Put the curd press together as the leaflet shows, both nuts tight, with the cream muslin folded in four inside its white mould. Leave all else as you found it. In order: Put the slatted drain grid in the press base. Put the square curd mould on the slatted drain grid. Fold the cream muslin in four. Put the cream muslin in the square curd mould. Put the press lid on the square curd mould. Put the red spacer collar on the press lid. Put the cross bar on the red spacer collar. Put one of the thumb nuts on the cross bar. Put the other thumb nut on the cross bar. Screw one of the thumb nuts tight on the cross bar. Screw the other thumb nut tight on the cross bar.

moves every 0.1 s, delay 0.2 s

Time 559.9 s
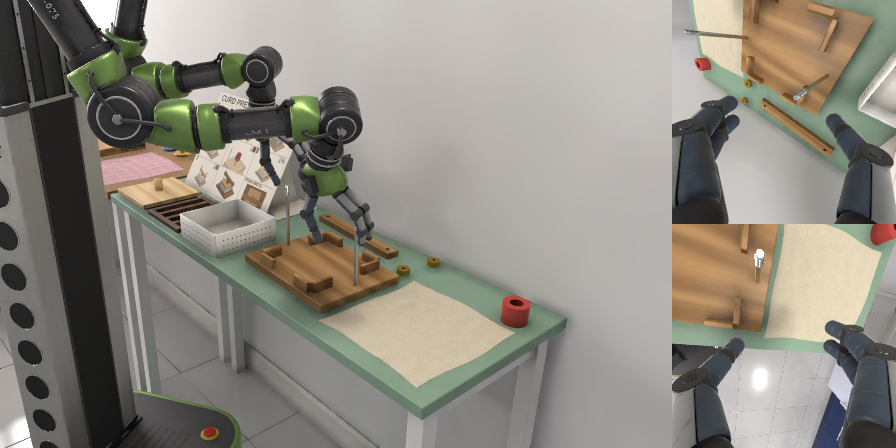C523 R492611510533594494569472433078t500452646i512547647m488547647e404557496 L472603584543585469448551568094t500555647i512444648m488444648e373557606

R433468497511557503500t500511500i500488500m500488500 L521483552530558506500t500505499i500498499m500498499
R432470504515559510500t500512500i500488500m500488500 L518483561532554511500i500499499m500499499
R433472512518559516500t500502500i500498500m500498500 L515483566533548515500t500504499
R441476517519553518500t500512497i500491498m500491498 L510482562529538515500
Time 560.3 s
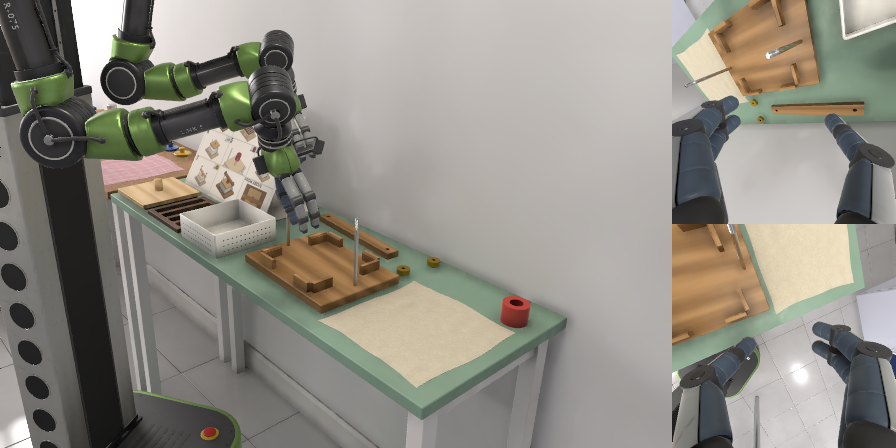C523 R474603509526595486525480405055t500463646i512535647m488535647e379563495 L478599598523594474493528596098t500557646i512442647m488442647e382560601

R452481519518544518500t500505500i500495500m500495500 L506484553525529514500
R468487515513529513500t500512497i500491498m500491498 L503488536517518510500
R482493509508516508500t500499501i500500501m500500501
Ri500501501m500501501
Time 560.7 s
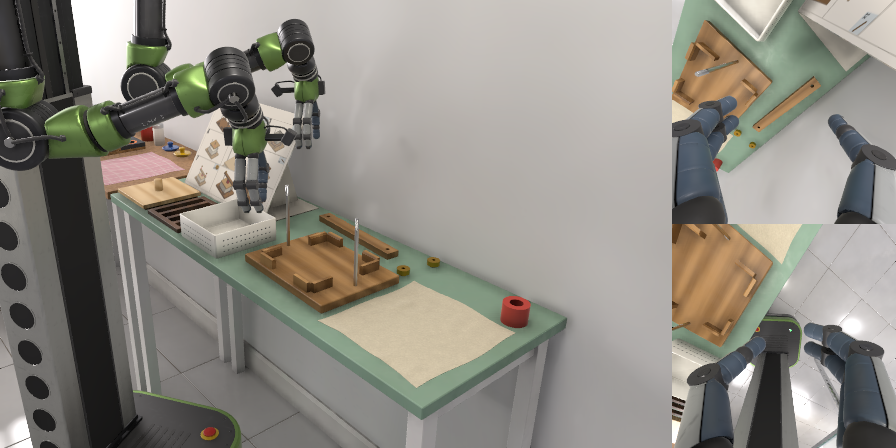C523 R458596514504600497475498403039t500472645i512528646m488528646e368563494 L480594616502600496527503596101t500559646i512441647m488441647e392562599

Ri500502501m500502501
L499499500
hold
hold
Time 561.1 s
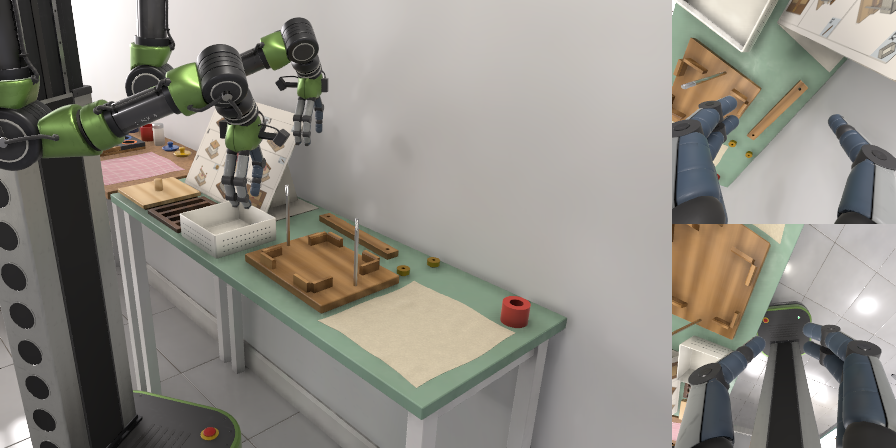C523 R456596515500600500470500405042t500470645i512529647m488529647e367563494 L481593618500600500530500595101t500559646i512441647m488441647e393562599

hold
R498499500 L498499500
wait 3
L498499500 B500499501
B502495505
B504488513
B507480521
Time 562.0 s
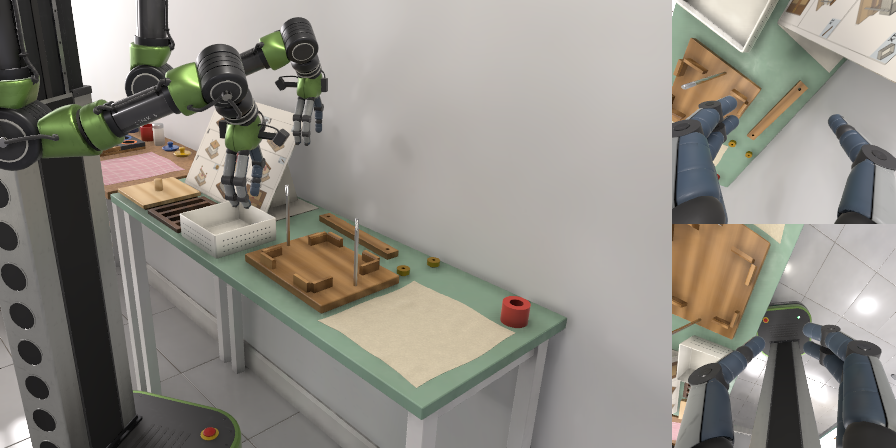C523 R456595515500600500471500404042t500470645i512529647m488529647e367563493 L480593618500600500529500596101t500559646i512441647m488441647e392562599

R499500496500500500500 B509472529
B512465536
R499500497 B515459544
B518453550
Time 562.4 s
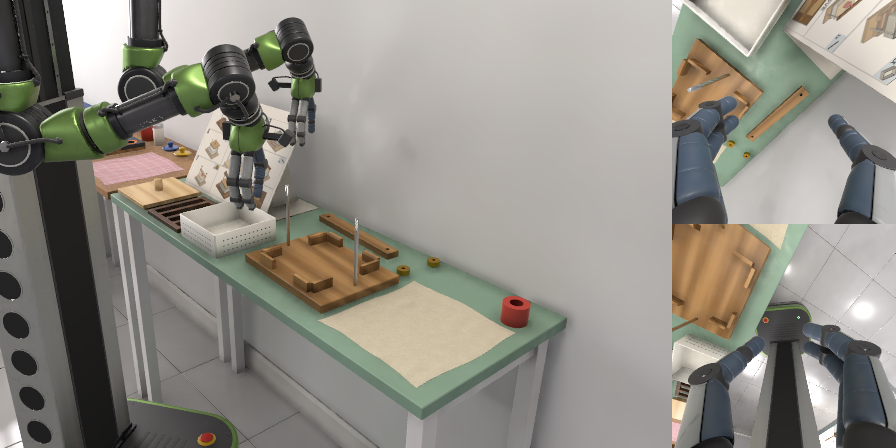C523 R459595511500600500478500402042t500470645i512529647m488529647e372563482 L475593615500600500522500598101t500559646i512441647m488441647e389562589

B520448556
B522443561
B523440565
B525436569
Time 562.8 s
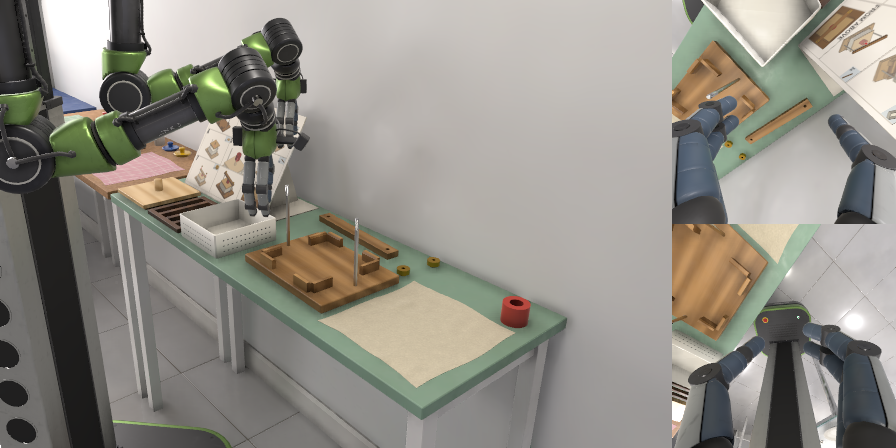C523 R466595503500600500494500400042t500470645i512529647m488529647e385563461 L466593609501600500506500600101t500559646i512441647m488441647e385562570

B526433572
B527431574
B528430575
B528430576
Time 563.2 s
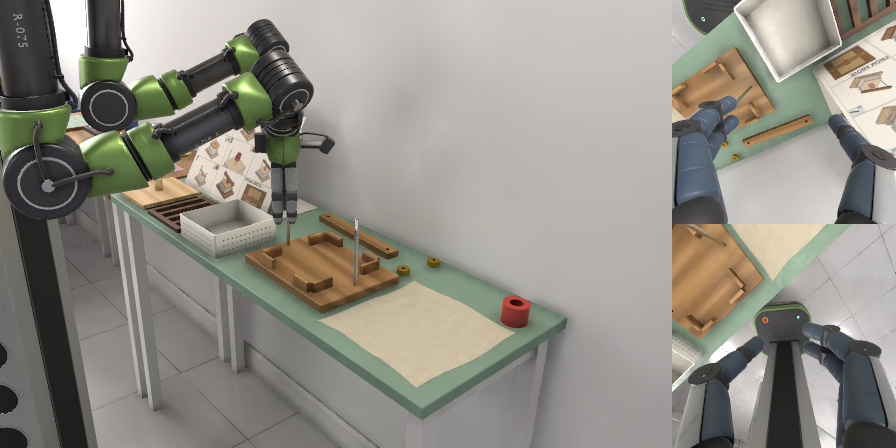C523 R477595495500600500514500401042t500470645i512529647m488529647e407563437 L455593598501600500486500599101t500559646i512441647m488441647e384562543

B528430575
B527432574
B526434571
B525437568
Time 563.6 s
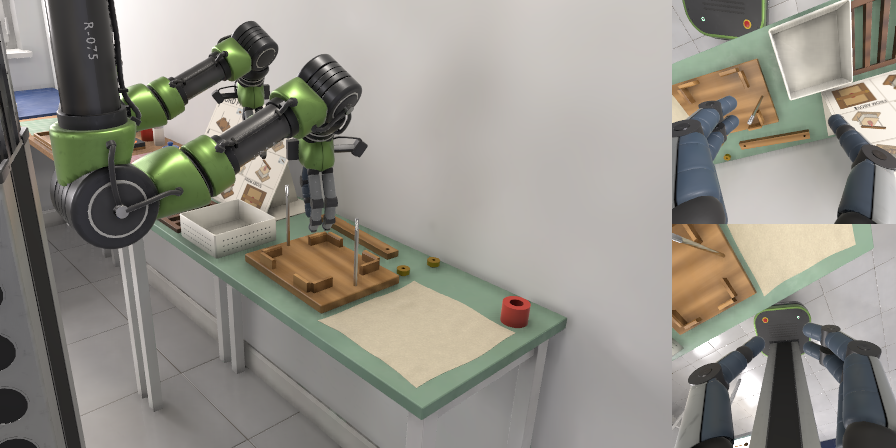C523 R491595488500600500535500406042t500470645i512529647m488529647e434563418 L447593585500600500465500594101t500559646i512441647m488441647e389562516

B523440564
B521444560
B519449554
B517455548
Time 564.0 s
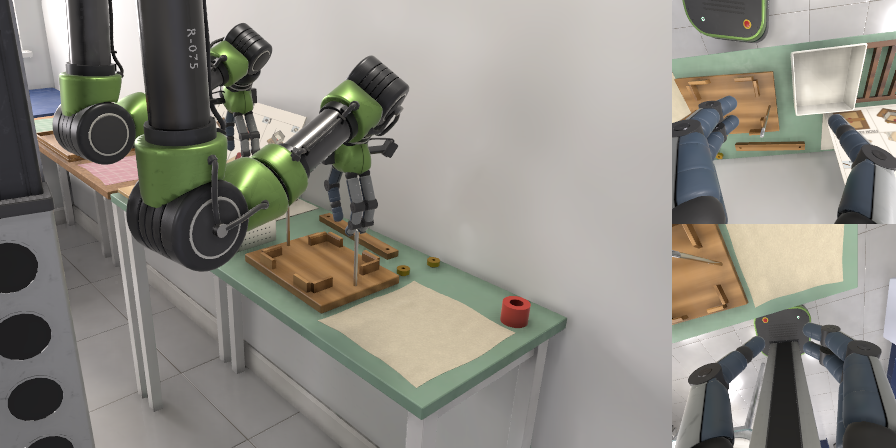C523 R504595486500600500552500414042t500470645i512529647m488529647e461563406 L443593572500600501448500585101t500559646i512441647m488441647e398562494

B514461542
B511468535
B509475527
B506482519
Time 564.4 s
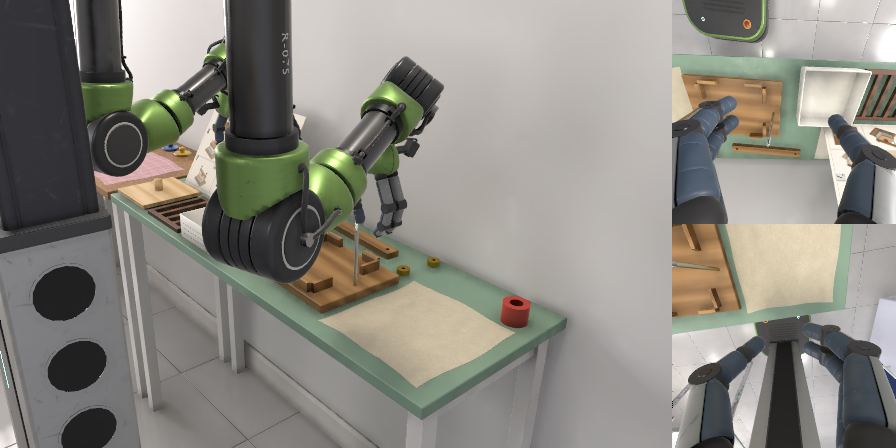C523 R512596485500600500562500422042t500470645i512529647m488529647e480563400 L441593563500600501438500578101t500559646i512441647m488441647e407562480

B504489511
hold
hold
hold
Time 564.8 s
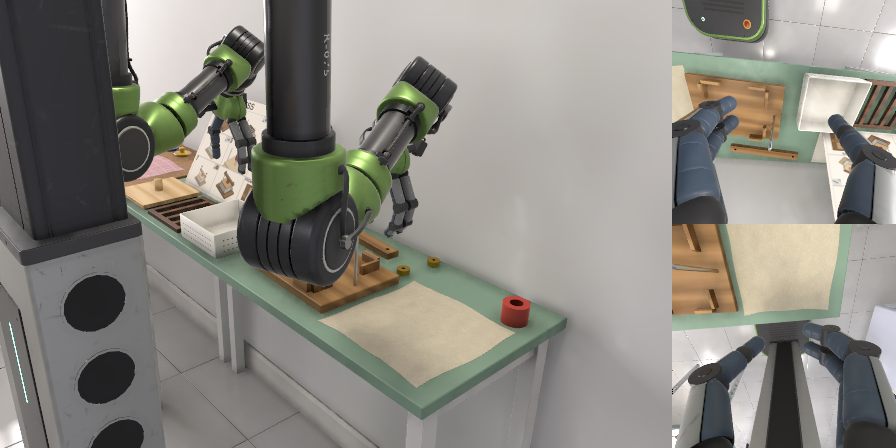C523 R515595485500600500565500424042t500470645i512529647m488529647e486563399 L441593561500600501435500576101t500559646i512441647m488441647e410562477

L499500500
hold
hold
hold
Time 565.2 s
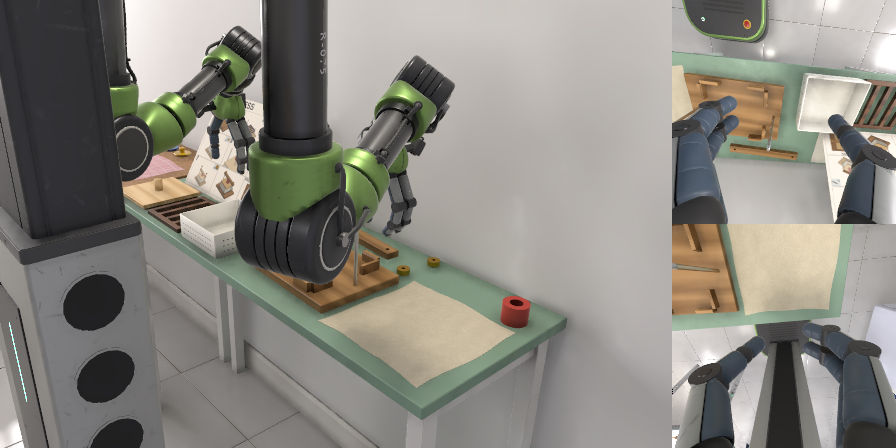C523 R514595486500600500565500424042t500470645i512529647m488529647e485563399 L441593561500600500435500576101t500559646i512441647m488441647e410562477

hold
hold
hold
R499502499 L499502499
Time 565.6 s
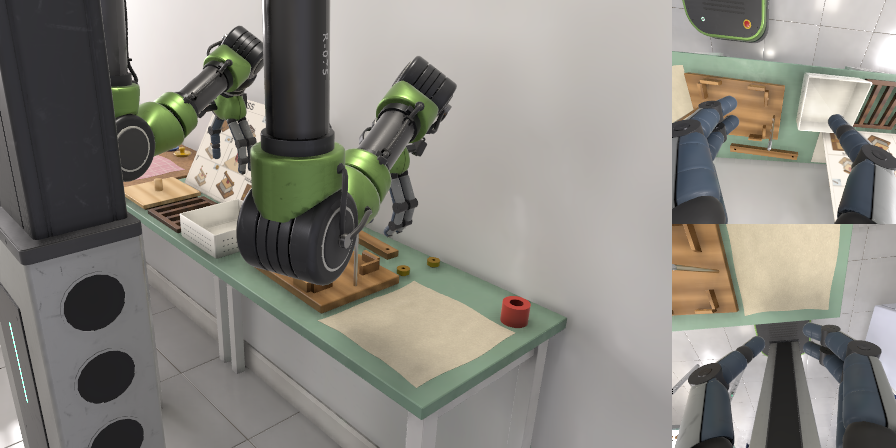C523 R515595486500600500565500424042t500470645i512529647m488529647e485563399 L441593561500600500435500576101t500559646i512441647m488441647e410562477

R500508499e500509500 L500508499e500509500
R500517499e500517500 L500516499e500518500
R500525499e500525500 L500525499e500525500
R499532499e499528499 L499532499e499527499
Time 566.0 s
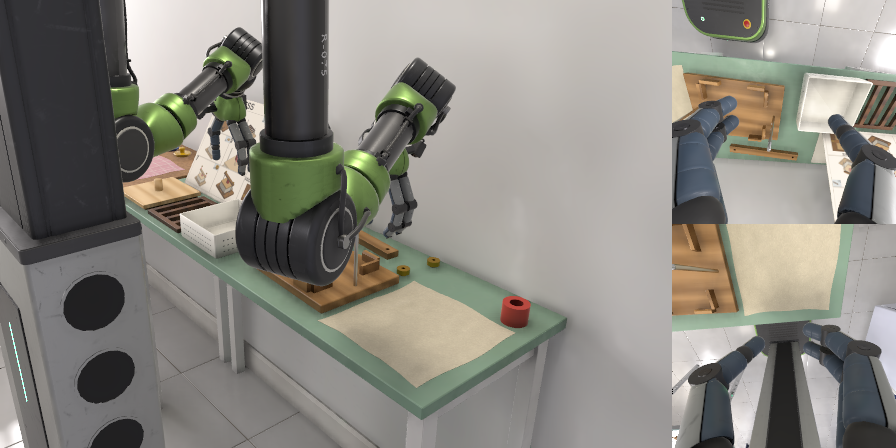C523 R515598486500600500565500424042t500470645i512529647m488529647e485565399 L441595561500600500435500576101t500559646i512441647m488441647e410564477

R499532499e499528499 L499532499e499528499
R499532499e499528499 L499532499e499528499
R499527499e500528500 L499527499e500528500
R499528499e500528500 L500528499e500528500
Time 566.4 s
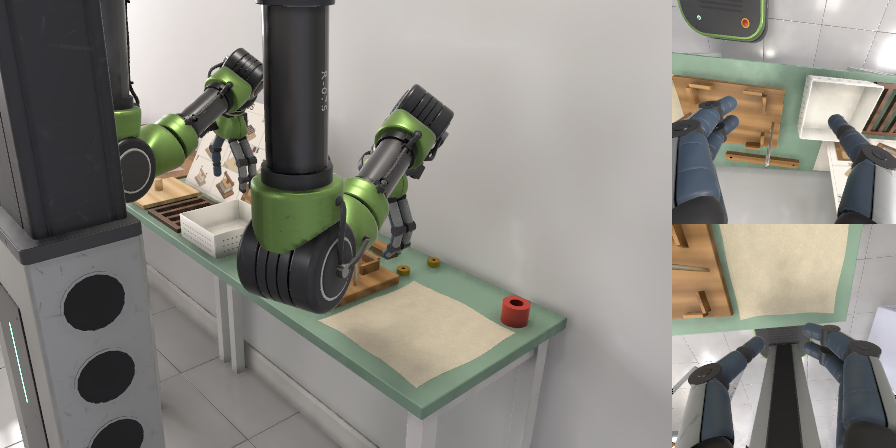C523 R514608486500600500565500424042t500470645i512529647m488529647e485573399 L441605561500600500435500576101t500559646i512441647m488441647e409573476

R500527499e500528500 L500527499e500528500
R500527499e500528500 L500527499e500528500
R500526499e500528500 L499526499e500528500
R499526499e500528500 L499526499e500528500
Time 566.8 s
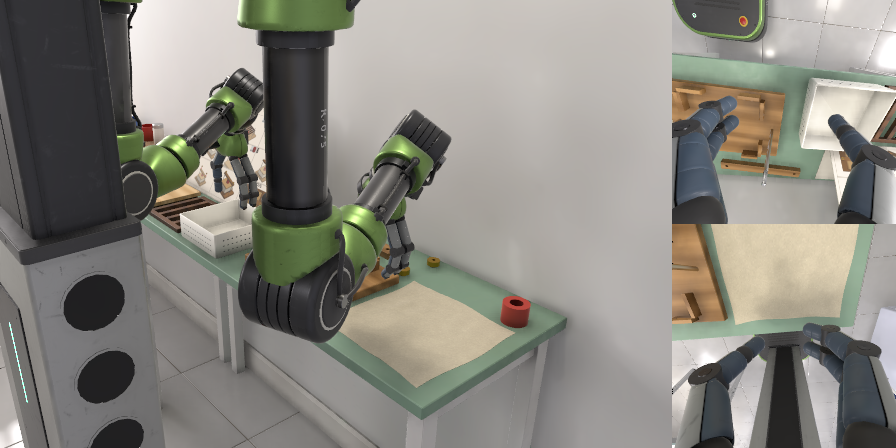C523 R515617486500600500565500424042t500470645i512529647m488529647e485582399 L441614561500600500435500576101t500559646i512441647m488441647e409582476

R499527499e500528500 L499526499e500528500
R499524499e500528501 L499524499e501528501
R499518499e501525502 L500518499e501525502
hold
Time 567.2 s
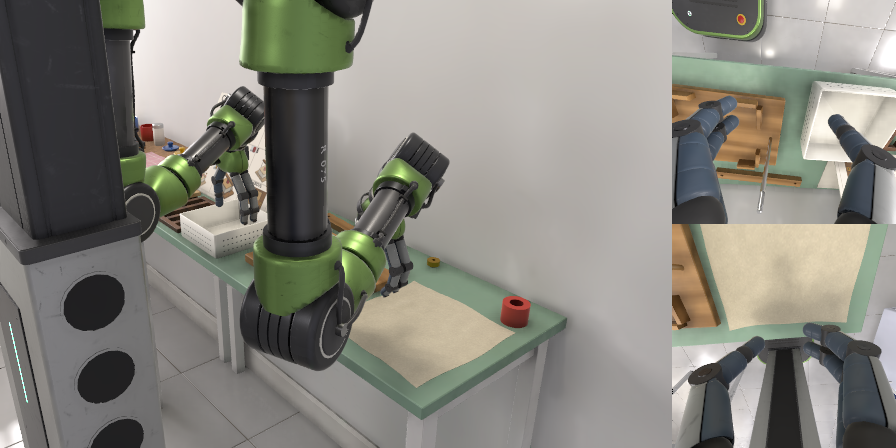C523 R514625486500600500565500424042t500470645i512529647m488529647e485591399 L441623561500600500435500576101t500559646i512441647m488441647e409591476

hold
hold
L499500499
hold
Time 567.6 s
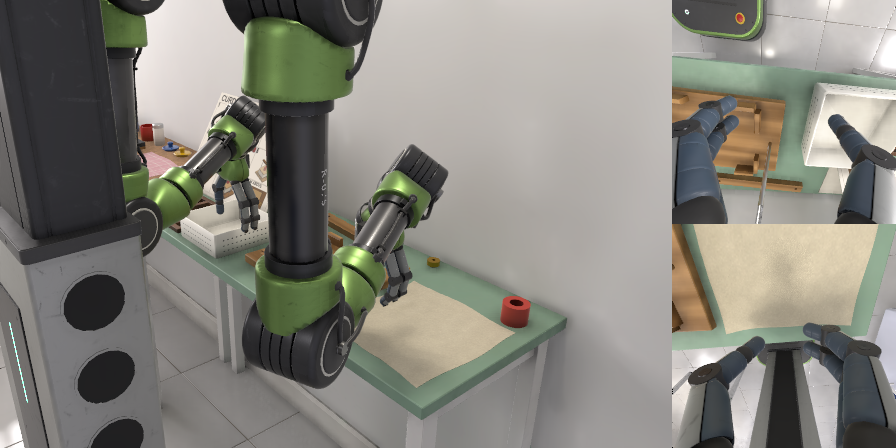C523 R514628486500600500565500424042t500470645i512529647m488529647e486595399 L441625561500600500435500576101t500559646i512441647m488441647e410595477

hold
L493500510
L487500522
R500500499 L478500538
L472500549
L467500557
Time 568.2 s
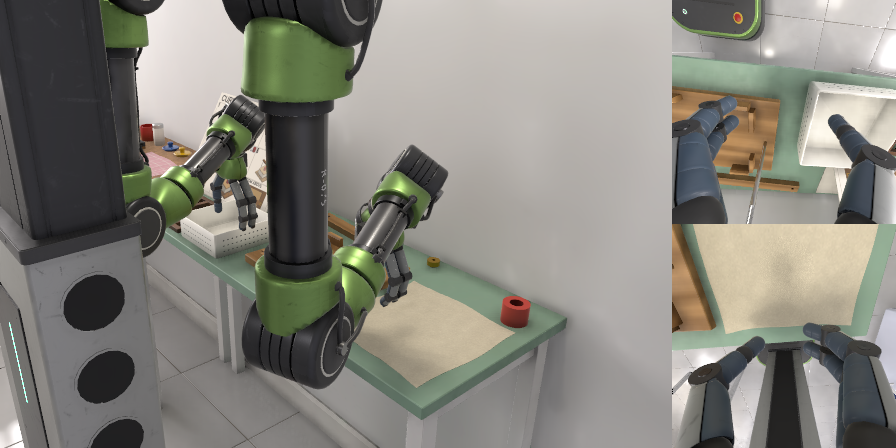C523 R514628485500600500565500424042t500470645i512529647m488529647e485595399 L438625567500600500435500576101t500559646i512441647m488441647e412595480

L466501560
L465502561
L465502560
L465503560
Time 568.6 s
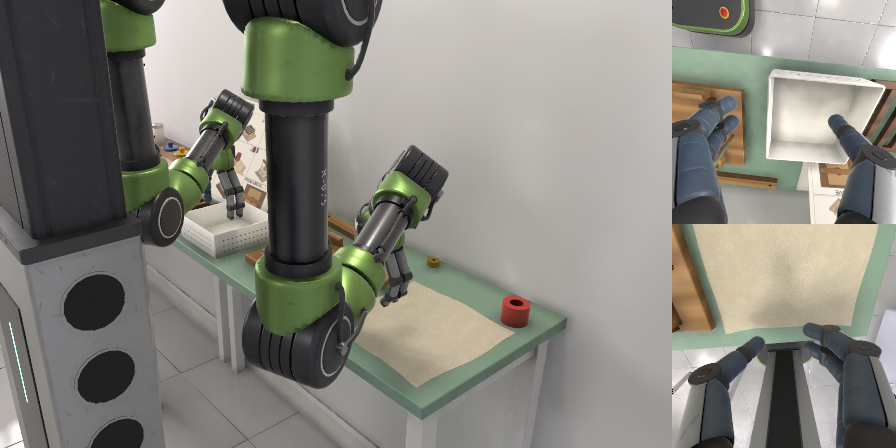C523 R515628486500600500565500424042t500470645i512529647m488529647e485595399 L428626585501600500435501576101t500559646i512441647m488441647e417595492

L465503560
L466505560
L466506560
L466508560
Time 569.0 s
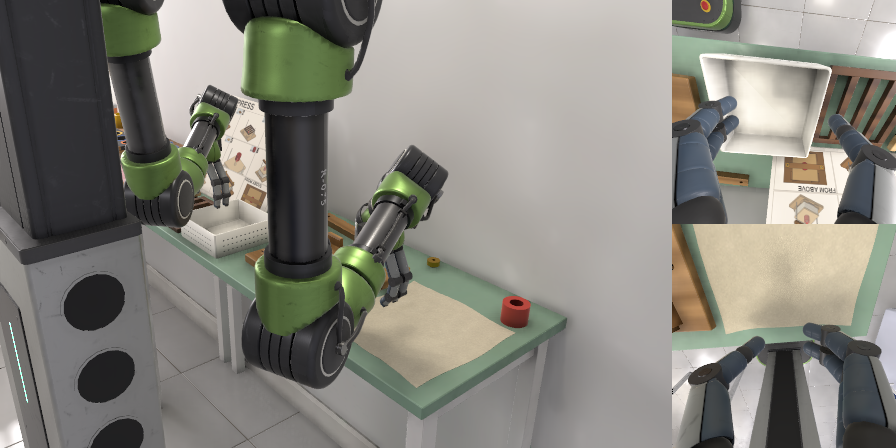C523 R514628486500600500565500424042t500470645i512529647m488529647e485595399 L417627605501600500435501576101t500559646i512441647m488441647e418593508

L466510560
L467511559
L468513556
L475518544
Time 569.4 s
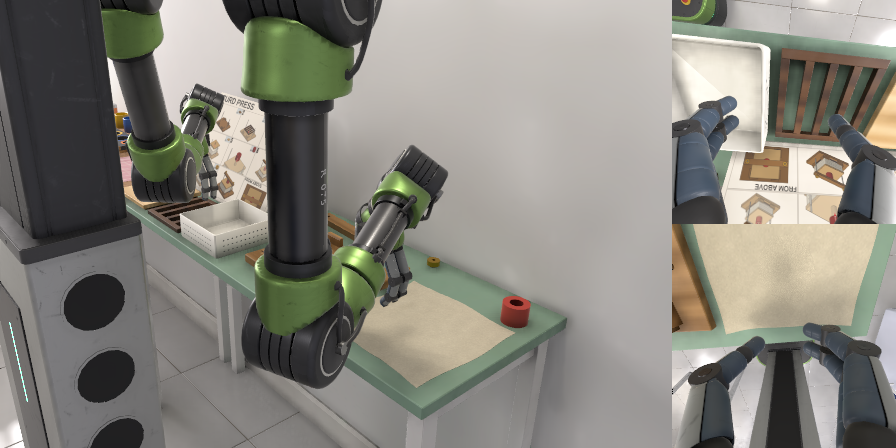C523 R514628486500600500565500424042t500470645i512529647m488529647e485595399 L406631624501600499435501576101t500559646i512441647m488441647e416587525

L483522529
L492518515
hold
L499503501
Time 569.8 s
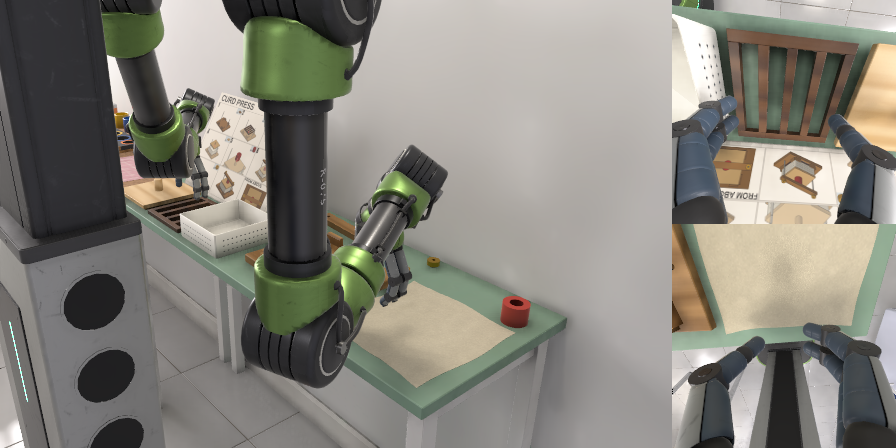C523 R514628486500600500565500424042t500470645i512529647m488529647e485595399 L399638636500600500435501576101t500559646i512441647m488441647e414581536

hold
L500500499
hold
L500505498
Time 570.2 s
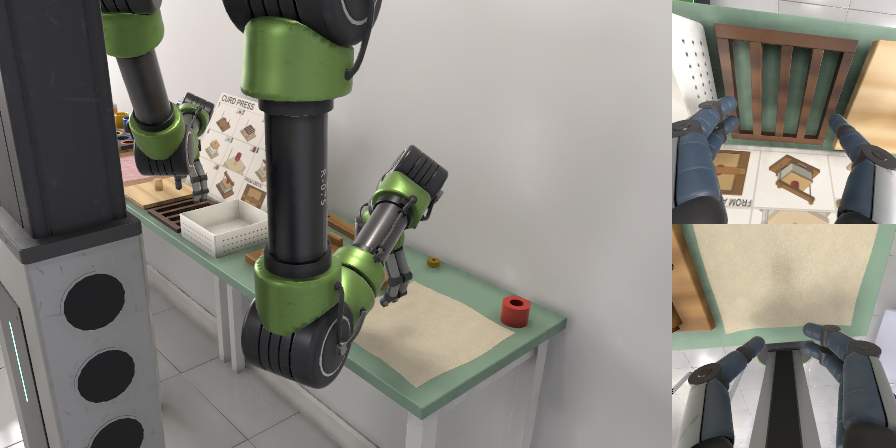C523 R514628486500600500565500424042t500470645i512529647m488529647e485595399 L399638637500600500435500576101t500559646i512441647m488441647e414581536

L501513497
L501523497499501501500
L502530497
L501531498
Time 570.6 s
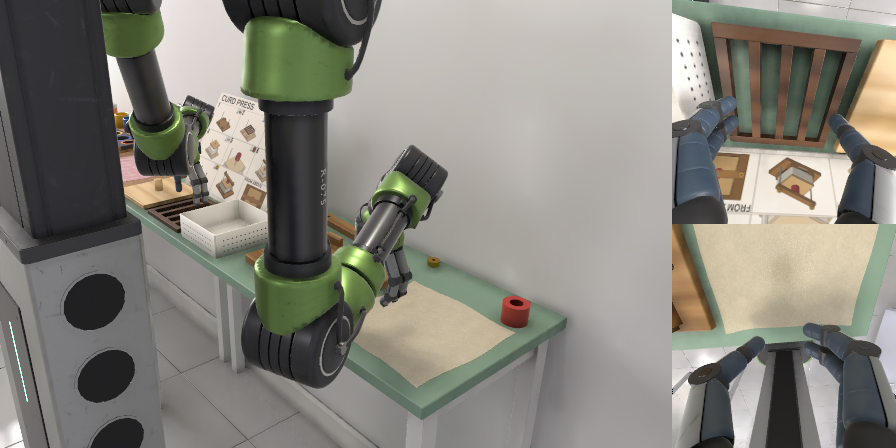C523 R514628486500600500565500424042t500470645i512529647m488529647e485595399 L399643636500600500435500576101t500559646i512441647m488441647e414581536

L501526498
L500518498
hold
hold
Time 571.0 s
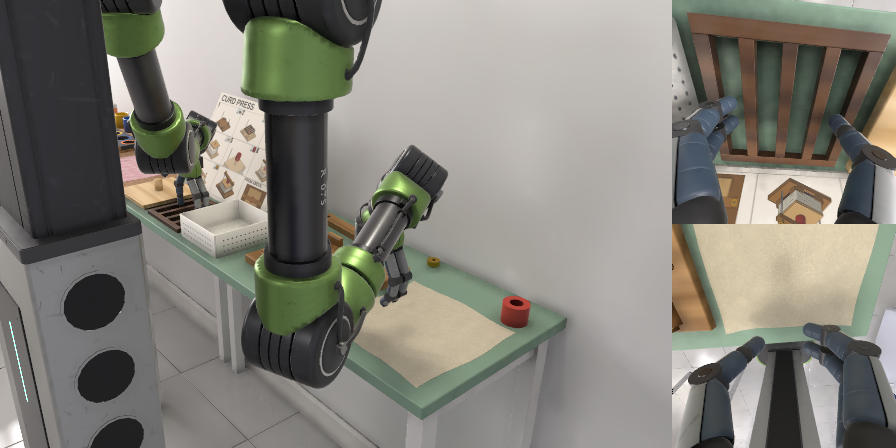C523 R514628486500600500565500424042t500470645i512529647m488529647e485595399 L399651636499600499435500576101t500559646i512441647m488441647e414580538

hold
hold
Lt500495500i500505500m500505500
hold
L500499499i500505500m500505500
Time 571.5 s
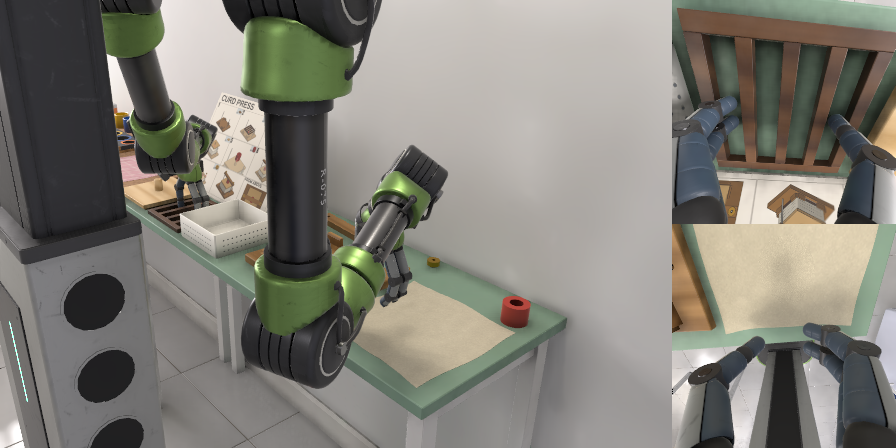C523 R514628486500600500565500424042t500470645i512529647m488529647e485595399 L399652636499600499435500576101t500559646i512441647m488441647e414580538

Lt500495500i500505500m500505500
Lt500495500i500505500m500505500
Lt500494500
Lt500481500i500515501m500515501
Lt500469497i500524499m500524499
L500491499
L499478499t500472497i500524499
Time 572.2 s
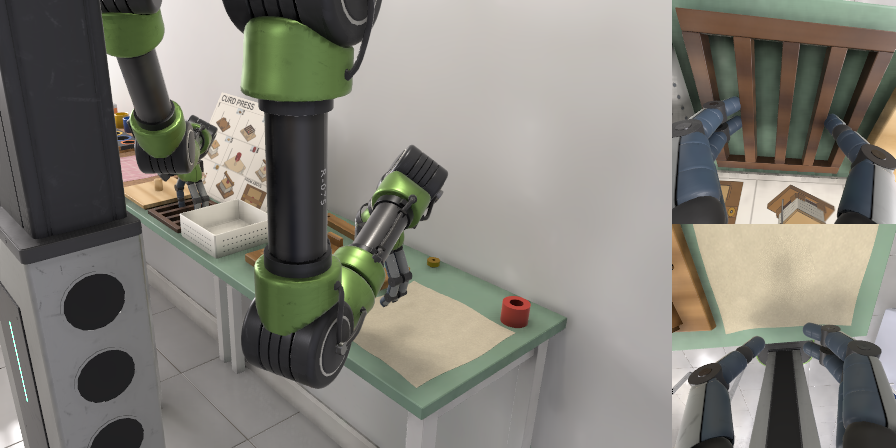C523 R514628486500600500565500424042t500470645i512529647m488529647e485595399 L399652636499600499435500576088t500552645i512448647m488448647e414580538

L500460499t500476498i500522499m500521499
L500443499t500478499i500520500m500519500
L500431498t500480499i500518500m500518500
L500425498t500481500i500517500m500517500
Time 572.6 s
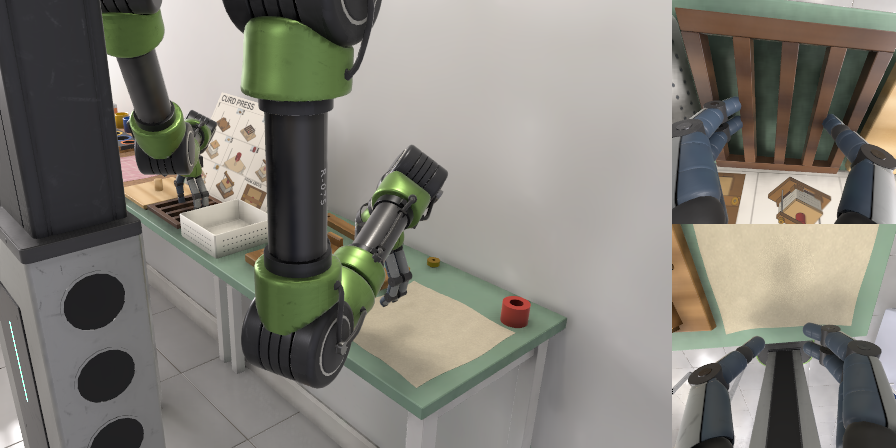C523 R514628486500600500565500424042t500470645i512529647m488529647e485595399 L399645636499600500435500576087t500552645i512448647m488448647e414581536

L501424497t500482500m500516500
L504424496i500516500
L512426493
L522430488500501500500
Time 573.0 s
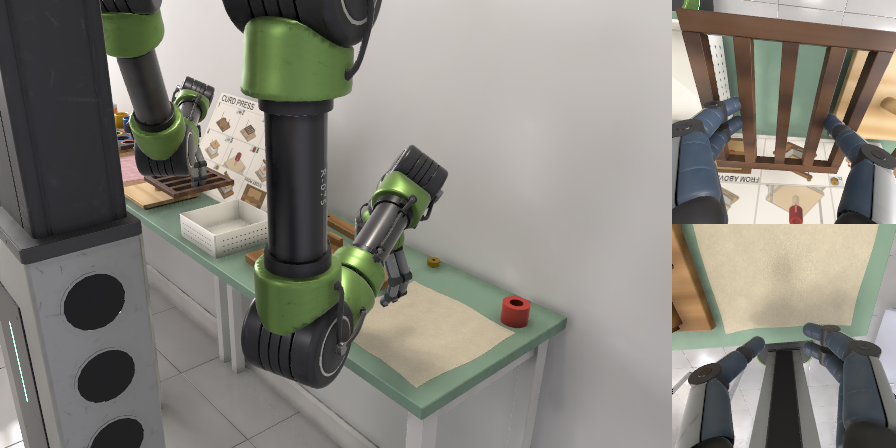C523 R514628486500600500565500424042t500470645i512529647m488529647e485595399 L399622636499600500435500576087t500552645i512448647m488448647e414581537

L534439481
L546450475
L556464470
L562477467
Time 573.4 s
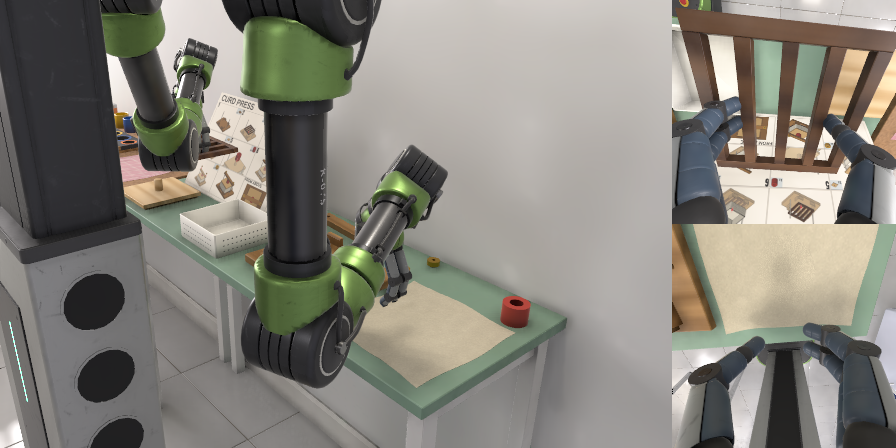C523 R514628486500600500565500424042t500470645i512529647m488529647e485595399 L406601632499600500436499577087t500552645i512448647m488448647e417580539

L566488465
L566494463
L565497461499501499500
L563499458
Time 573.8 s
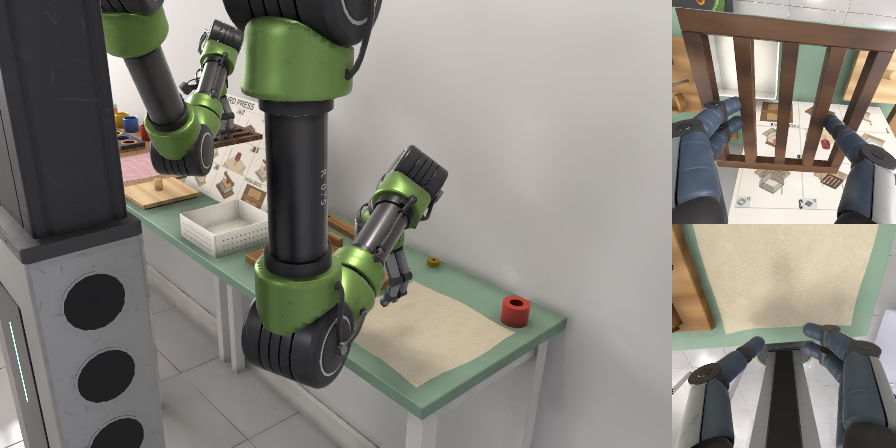C523 R514628486500600500565500424042t500470645i512529647m488529647e485595399 L426594622499600501436499577087t500552645i512448647m488448647e425582534

L561499455
L559499451
L556499449
L553499446
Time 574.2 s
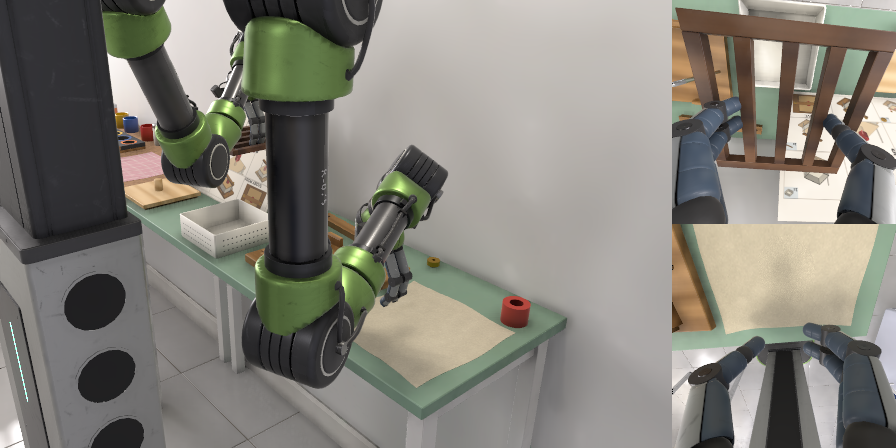C523 R514628486500600500565500424042t500470645i512529647m488529647e485595399 L446594610500600500437500577087t500552645i512448647m488448647e432585527

L550499443501500499500
L547499440504500497500
L543499437507501495500
L540500435510501492500
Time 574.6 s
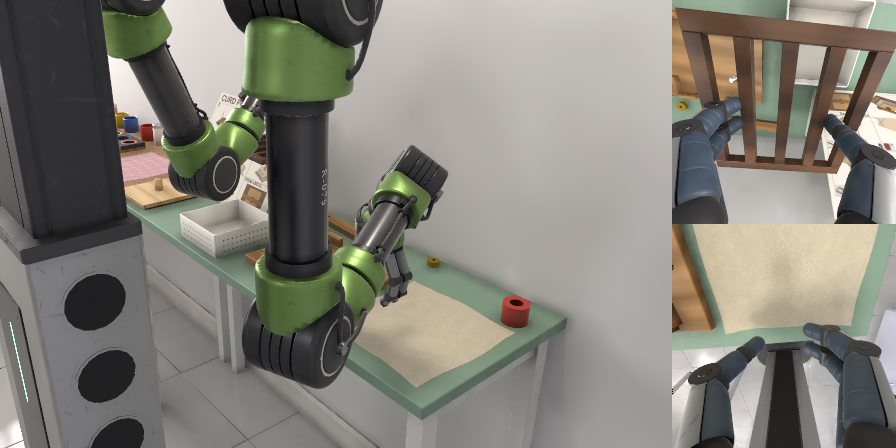C523 R514628486500600500565500424042t500470645i512529647m488529647e485595399 L463594593500600501437499577087t500552645i512448647m488448647e436588517

L538505434510501491500
L536512436509500490500
L533525441
L529538448499501496500
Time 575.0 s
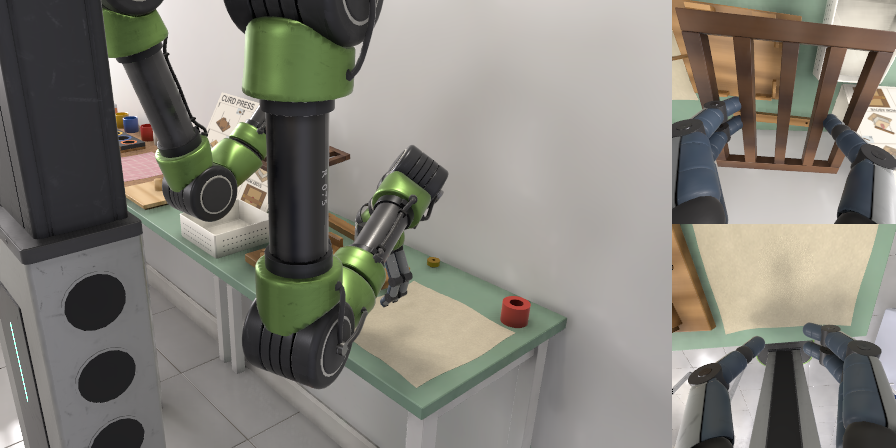C523 R514628485500600500565500424042t500470645i512529647m488529647e485595399 L478595570509599513437495578087t500552645i512448647m488448647e433592503

L524552460494501502500
L518562472489501508500
L512569483488501511500
L506572491489500510500
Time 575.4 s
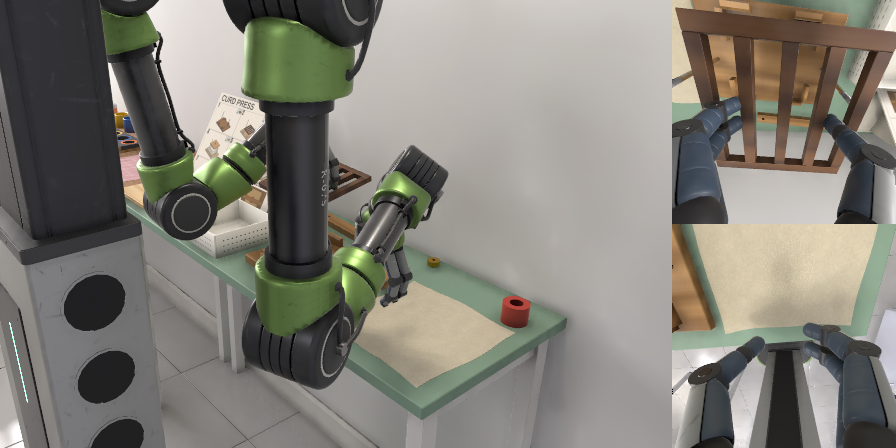C523 R514628485500600500565500424042t500470645i512529647m488529647e485595399 L487610556509599510438498578087t500552645i512448647m488448647e428594495

L502568496493500506500
L499558498496500503500
L498542499
L499524499
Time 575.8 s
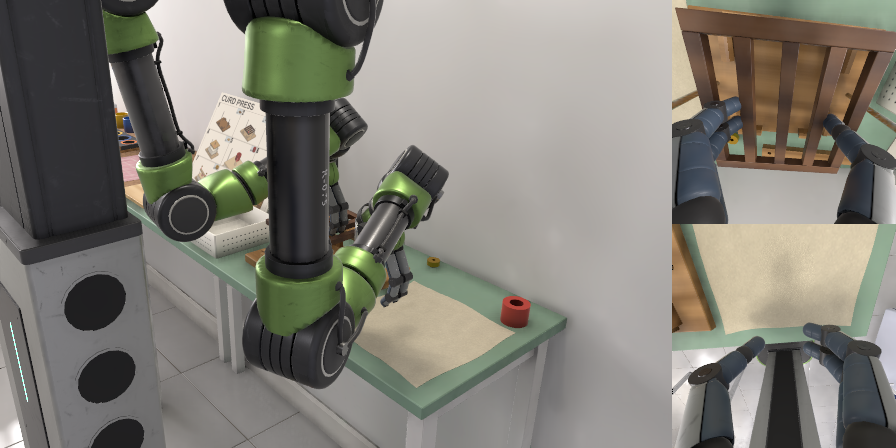C523 R515628486500600500565500424042t500470645i512529647m488529647e485595399 L488629554500600501438499578087t500552645i512448647m488448647e428594495

hold
hold
hold
hold
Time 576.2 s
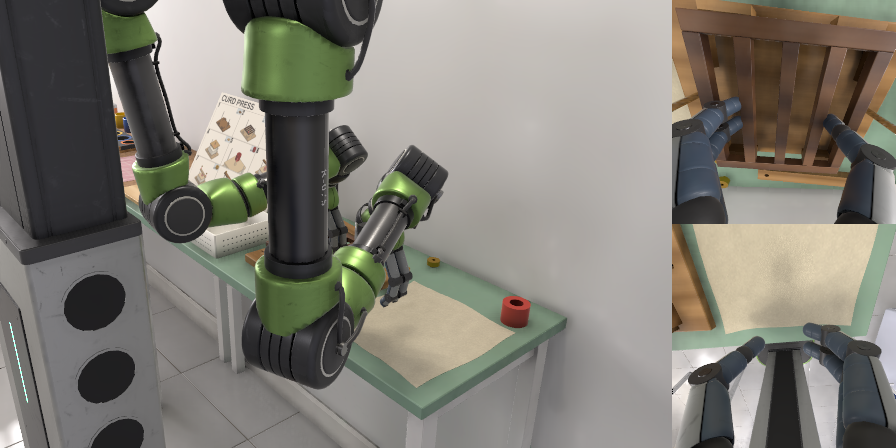C523 R514628485500600500565500424042t500470645i512529647m488529647e485595399 L488638554499600500438500578087t500552645i512448647m488448647e427594494

L498503500
L497509500499501500500
L497516500
L498519500
L499519500
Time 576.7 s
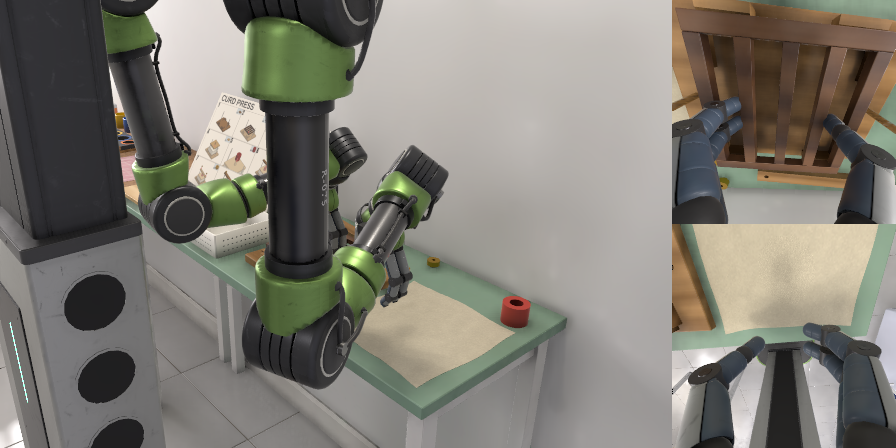C523 R514628485500600500565500424042t500470645i512529647m488529647e485595399 L488640554499600499438500579087t500552645i512448647m488448647e427594494

L499515500
L499510499
hold
L500501499
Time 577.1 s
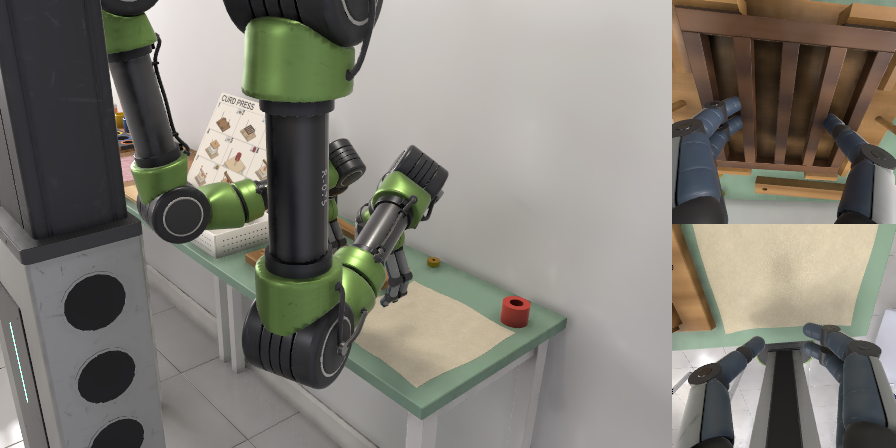C523 R515628485500600500565500424042t500470645i512529647m488529647e485595399 L487646554499600499438501579087t500552645i512448647m488448647e427594494

hold
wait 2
Lt500486500i500512500m500512500
L499498499t500495500i500504500m500504500
Lt500501500i500499500m500499500
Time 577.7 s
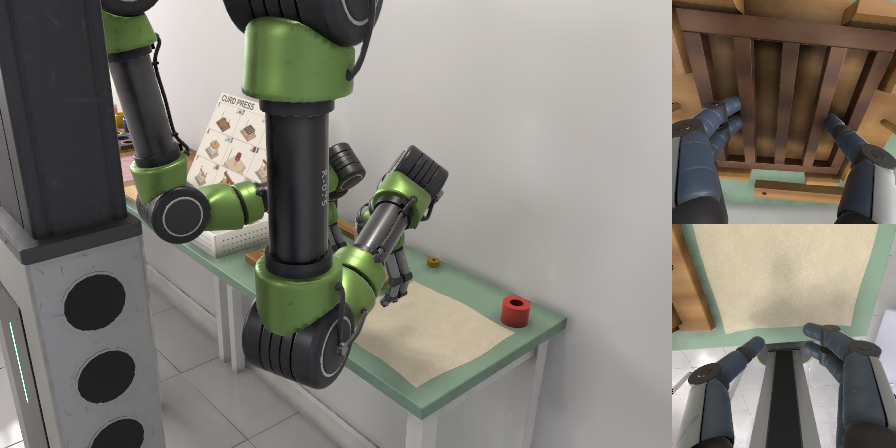C523 R515628485500600500565500424042t500470645i512529647m488529647e485595399 L488646554499600499439501579088t500553645i512447647m488447646e427594494

L499497499t500502500i500498500m500498500
Lt500503500i500497500m500497500
Lt500504500i500496500m500496500
L500498500t500506500i500495500m500496500
L500496500t500504500i500498500
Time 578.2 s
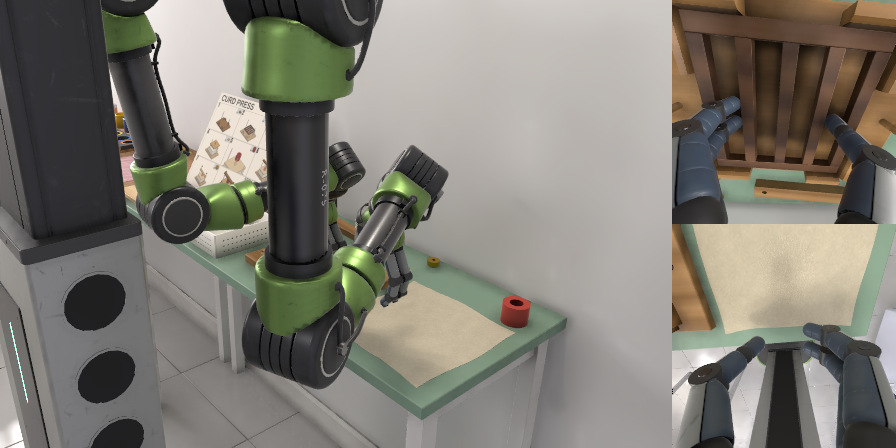C523 R514628485500600500565500424042t500470645i512529647m488529647e485595399 L488646554499600499439501579095t500556645i512444647m488444646e426594494

L499488500i500499500
L496477500
L485464503500499500500
L471457506
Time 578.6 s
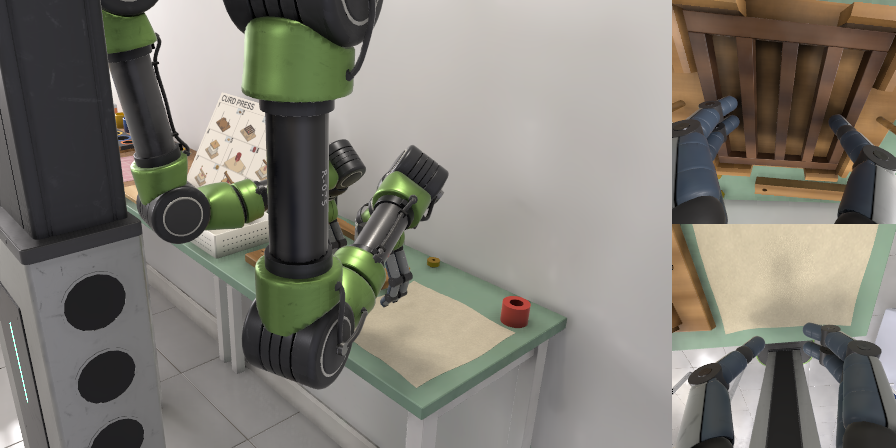C523 R515628485500600500565500424042t500470645i512529647m488529647e485595399 L487643555500600499439501579101t500560645i512442647m488442647e427594494

L455460510
L442468514500499500500
L435476519
L433480523
